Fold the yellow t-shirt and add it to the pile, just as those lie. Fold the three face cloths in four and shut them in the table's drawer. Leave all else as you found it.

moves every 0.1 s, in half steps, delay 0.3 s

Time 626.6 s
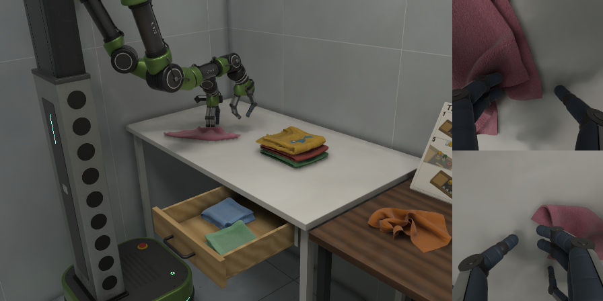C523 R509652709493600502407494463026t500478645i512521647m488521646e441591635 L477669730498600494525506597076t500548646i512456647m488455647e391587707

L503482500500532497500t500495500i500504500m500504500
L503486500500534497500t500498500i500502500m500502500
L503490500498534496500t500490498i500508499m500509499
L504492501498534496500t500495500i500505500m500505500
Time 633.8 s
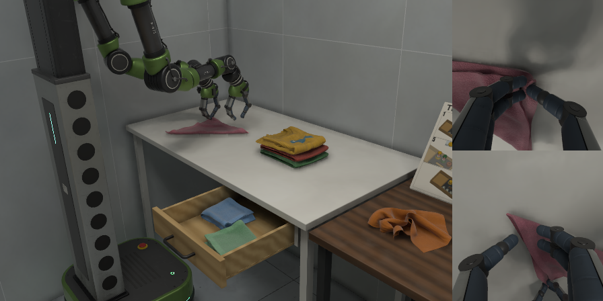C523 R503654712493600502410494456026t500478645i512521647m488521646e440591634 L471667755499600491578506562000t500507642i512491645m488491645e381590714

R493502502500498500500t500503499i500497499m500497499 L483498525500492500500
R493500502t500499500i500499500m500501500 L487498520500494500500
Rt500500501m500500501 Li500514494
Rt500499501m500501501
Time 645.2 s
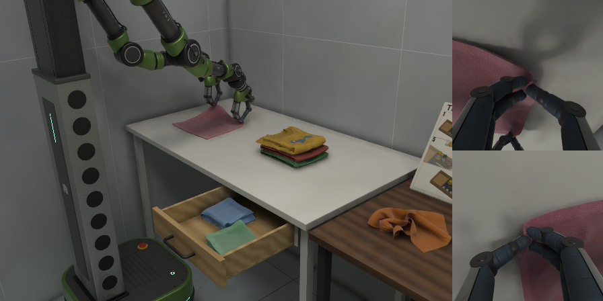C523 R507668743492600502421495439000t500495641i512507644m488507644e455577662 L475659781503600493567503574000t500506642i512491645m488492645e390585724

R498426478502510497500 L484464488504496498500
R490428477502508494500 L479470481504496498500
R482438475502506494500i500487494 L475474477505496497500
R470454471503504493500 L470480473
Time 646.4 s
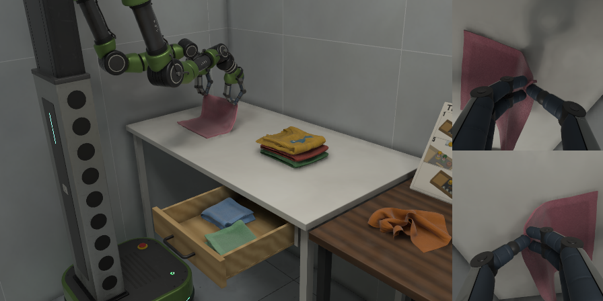C523 R501643730501600509411505456000t500495641i512507644m488507645e441589642 L466643773509600499563495578000t500507642i512491645m488492645e376591715

hold
R492498494501502498500 L494498495501502498500
R483498489500502497500 L489498491501504498500
R475500483501504496500 L482500488504506498500
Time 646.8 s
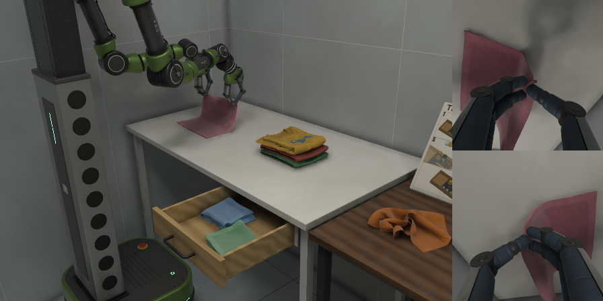C523 R501644730501600509411505456000t500495641i512507644m488507645e441589642 L466644773508600500563495578000t500507642i512491645m488492645e376591714

R468500479501504496500 L476500486505508497500
R461502472502504494500 L471504482507510495500
R455502469502504494500 L465508477507508495500
R452508467502504494500 L461514472507506495500
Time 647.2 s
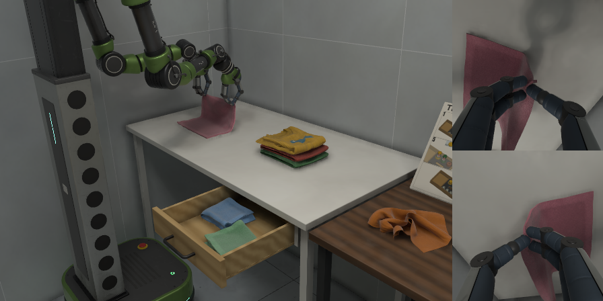C523 R498644728503600509410507457000t500495641i512507644m488507645e439590640 L464644772509600501565493576000t500507642i512491645m488492645e374592713

R452512467502502494500i500487494 L460520470
R454522468502502494500 L458528469505502497500
R457530468502500494500 L460532470504500495500
R458536469502500494500t500515492 L461534472504500495500
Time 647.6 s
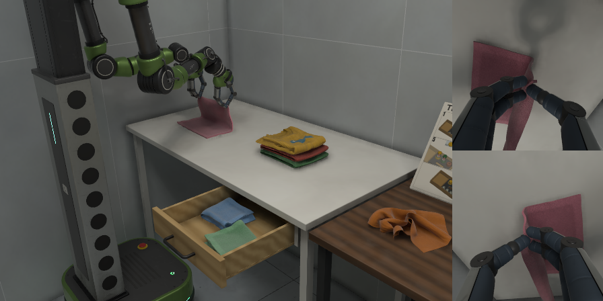C523 R490645723507599510409511459000t500495641i512507644m488507645e434592633 L458645768512599504568488573000t500507642i512491645m488492645e366593708

R458538469502500494500 L464534474504500495500
R461540472502500494500 L464538474505500497500
R463542473502500494500 L466540475505500497500
R464544474504500495500 L469542475504500495500
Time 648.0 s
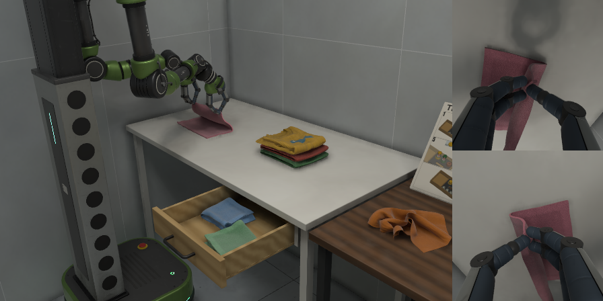C523 R482650717511599511410515460000t500495641i512507644m488507645e429593624 L451651763515599507568485572000t500507642i512491645m488492645e357594703

R466546475504500495500 L470542476504500495500
R468546477 L471544479
R471544479 L474540482
R474540482 L475536483
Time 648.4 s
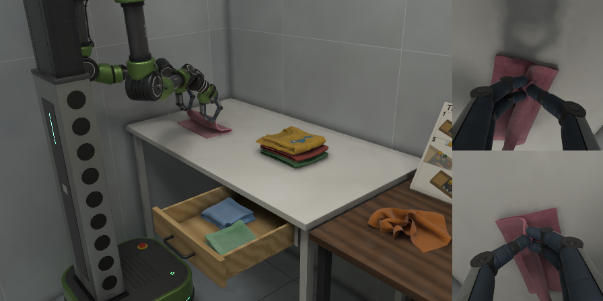C523 R476658712515598513410519460000t500495642i512507644m488507645e427594617 L445659759517598509567481572000t500507642i512491645m488492645e350593699

R477534484 L481532485
R483528486 L484524488
R488520490 L488518490
R492512494 L492510494
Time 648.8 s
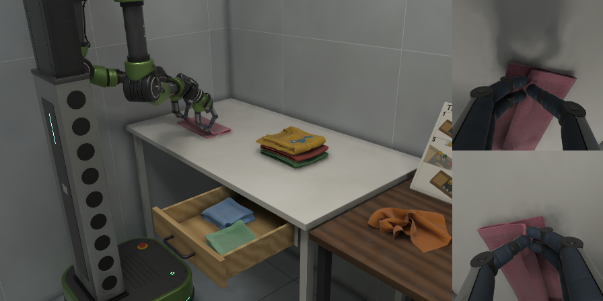C523 R471666709516598514410520460000t500495642i512507644m488507645e426594614 L440666755518598510567480571000t500507642i512491645m488492645e346593696

hold
hold
hold
hold
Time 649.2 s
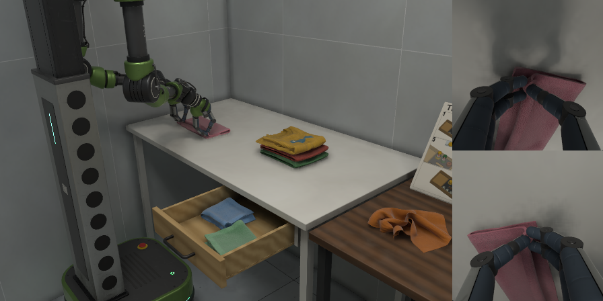C523 R469670707516598514410520460000t500495642i512507644m488507645e425593612 L439669754518598510567480571000t500507642i512491645m488492645e345592696

R500498500
hold
R502498501t500514492
R498498499t500509496i500491496m500491496 L497498498t500489495i500510496m500509496
R497498498t500497501i500501500m500501500 L495498496t500501501i500500499m500499500
R493498497t500489504i500508502m500508502 L492498494t500509503i500494502m500493502
R493500497t500487504i500509502m500509502 L493498492t500511503i500492502m500492502
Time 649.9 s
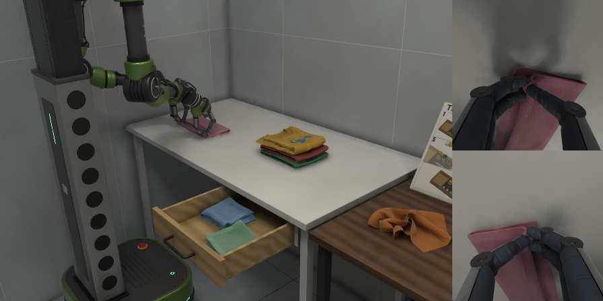C523 R469670708515598514410520460000t500495642i512507644m488507645e425593613 L439669754518598510567480571000t500507642i512491645m488492645e345592696

R491500495t500486503i500512501m500511501 L495498493t500514503i500490502m500490502
R494498495t500494501i500506501m500505501 L495498493t500507501i500495500m500495500
R494498495t500495500i500506500m500506500 L495500493t500505500i500495500m500494500
R494498495t500497500i500504500m500504500 L495500493
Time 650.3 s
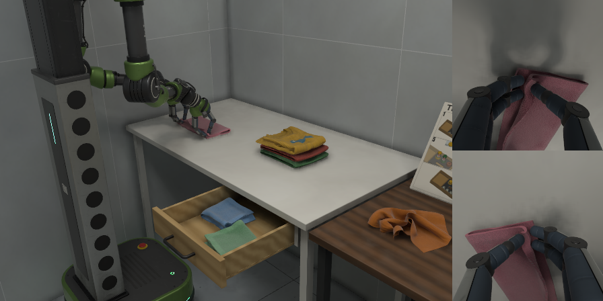C523 R468670707515598514410520460008t500487645i512512646m488513646e425593612 L438669753518598510567480571009t500513645i512487646m488487646e344592695

R493498497t500495500i500505500m500505500 L494498495t500504500i500495500m500495500
R493498497 L492498494
R493498497t500495500i500504500m500505500 L492498494t500505500i500495500m500495500
R494498495t500497500i500503500 L495498493
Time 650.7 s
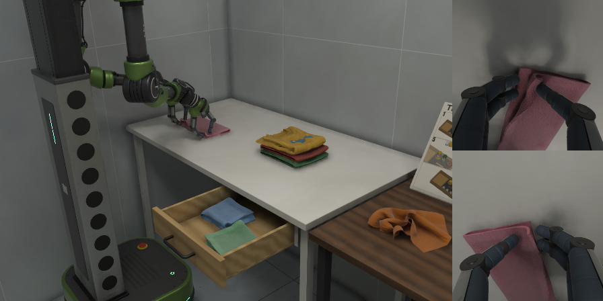C523 R467670707515598514410520460025t500478646i512521646m488521647e425593611 L437669752518598510567480571025t500522645i512480647m488479647e343592695

R495486496 L497486495
R497472498m500501500 L498472496
R495460496 L497458498
R494454495 L495454496
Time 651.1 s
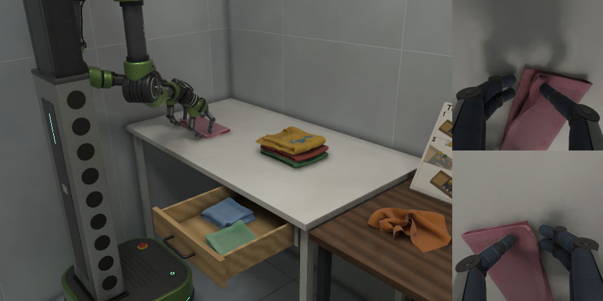C523 R466669706515598514410520460035t500473646i512525647m488526647e425593611 L436669751518598510567480571035t500527646i512475647m488474647e342592694

R491456493 L492456494
R491460493 L489462491
R498474493500504503500 L493474492499494502500
R505486497499510507500t500499500i500501500 L500488497497488500500
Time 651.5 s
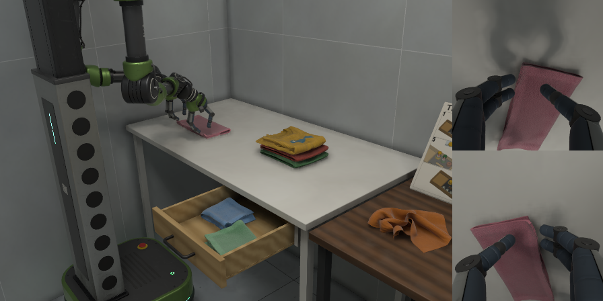C523 R465662706515598514410520460035t500473646i512526647m488526647e425593609 L435662751518598510567480571036t500527646i512474647m488474647e340591694

R517494498498518512500 L506496502497480500500
R523494500499522514500m500501500 L511498506497474500500t500501500i500499500m500499500
R528494500498528519500i500501500 L513500506494468501500
R531494499498534522500t500499500i500501500 L515500507493462502500
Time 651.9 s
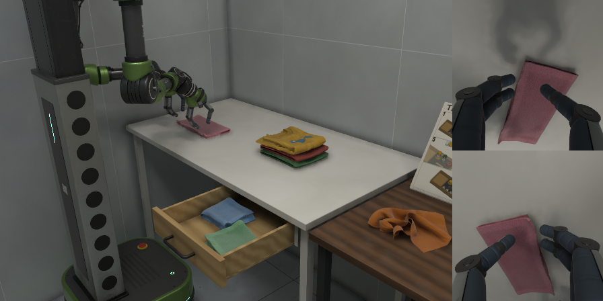C523 R465658705513598513408517464036t500473646i512526647m488526647e425593607 L435658750517598510564481575036t500527646i512474647m488474647e338591693

R531492499498536524500m500501500 L516500505493458502500
R528492500498538524500t500499500i500501500m500501500 L518498507493456502500t500501500i500499500
R526494500498538524500 L515498507493456502500
R524494502498538524500t500499500i500501500m500501500 L515498507493458502500i500499500m500499500
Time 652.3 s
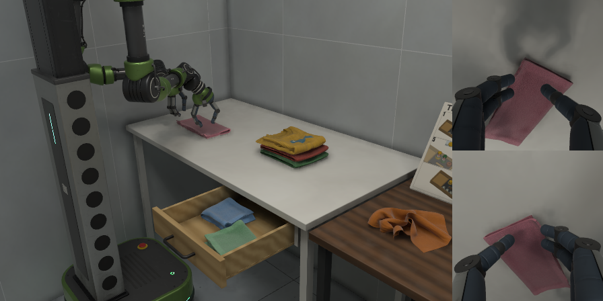C523 R470657705503599511402505481038t500472646i512527647m488527647e425593613 L437658752515598510547484587038t500528646i512473647m488473647e342592696

R523496500501538521500 L515498507492458501500
R520496501503540515500i500501500m500501500 L516498505492458501500t500501500i500499500
R517496501504542511500 L515500507493458502500m500499500
R516496500504544511500t500499500i500501500m500501500 L515500507493458502500i500499500
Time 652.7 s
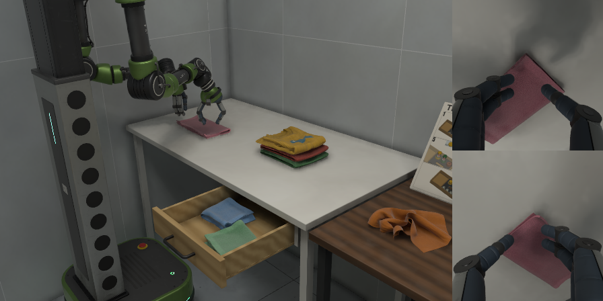C523 R475656705490599511401490505039t500471646i512528647m488528647e428593620 L440658753511599509522489597039t500529646i512472647m488473647e349593700

R516496500504544511500 L515500507493458502500
R516496500504542511500i500501500m500501500 L515498507492458501500t500501500i500499500m500499500
R514498501504542511500 L515498507493458502500
R512496502504542511500t500499500 L515498507493458502500i500499500m500499500
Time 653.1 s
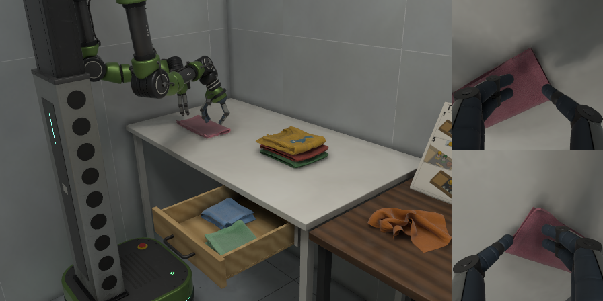C523 R478656706486598517407481531041t500470646i512529647m488528647e430593625 L443658754508599507495494600041t500530646i512472647m488472647e358594703

R512496502504544511500 L515500507492458504500
R510498500504542511500 L515498507492458501500
R507498501505538509500 L513498506492462501500
R506498499504532508500i500501500m500501500 L511498506494468501500t500501500m500499500
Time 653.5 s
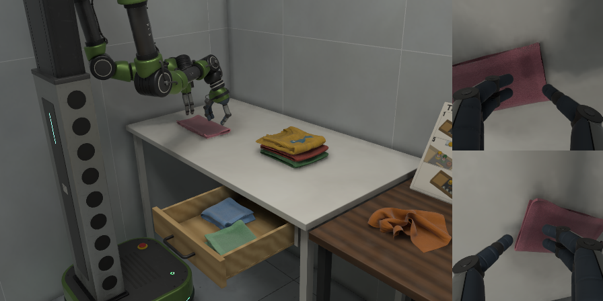C523 R481655706484596524420474554042t500470646i512529647m488529647e432593628 L446658756506600504469498595042t500530646i512471647m488471647e367593706

R503498500502526507500 L507500503496474502500
R502498501503520505500 L506500502496480502500
hold
L500498500
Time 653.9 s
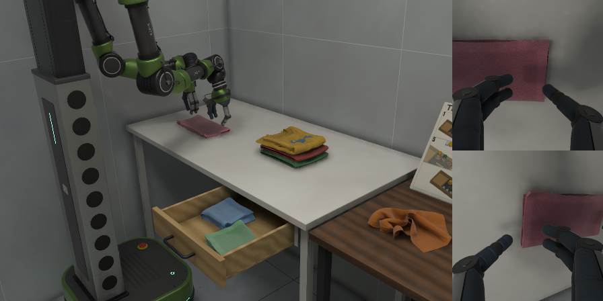C523 R483655707485594530436468570043t500469646i512530647m488529647e434592629 L449659757505600500448502585043t500531646i512471647m488471647e375592710

hold
hold
L498508499
L498518499
L498530499
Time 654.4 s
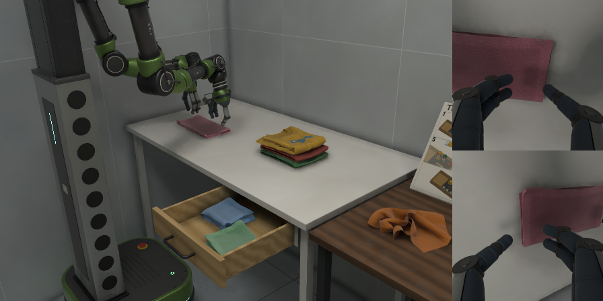C523 R483655707485594532442466574044t500469646i512530647m488530647e434592629 L449659757504600499442503582044t500531646i512471647m488470647e378591711

L497536498
L497540498
L498540499
L498534499
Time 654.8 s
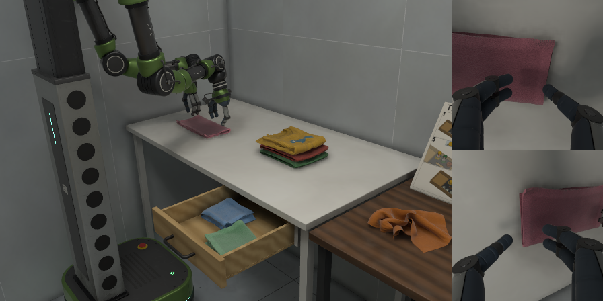C523 R483655707485594532442466574044t500469646i512530647m488530647e434592629 L449662757504600499442503582044t500531646i512471647m488470647e378591711

L498526499
L497516500
L496508502t500499500i500501500m500501500
L495504503t500494499i500505499m500505499
